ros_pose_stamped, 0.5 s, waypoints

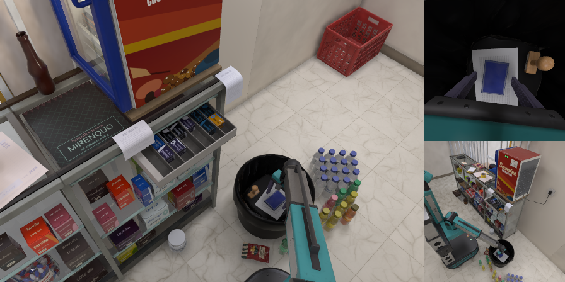R 469 -490 197, 0 13 -99, 100 0 0, 100. Camera 96 337 1786, 43 -41 -80, -66 -75 3
pose: {position: {x: 0.4686, y: -0.4903, z: 0.1973}, orientation: {x: -0.707, y: -0.704, z: -0.046, w: 0.045}}
gripper: {position: 0.1000}

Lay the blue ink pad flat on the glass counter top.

pose: {position: {x: 0.4685, y: -0.4903, z: 0.1928}, orientation: {x: -0.707, y: -0.704, z: -0.046, w: 0.045}}
gripper: {position: 0.0502}
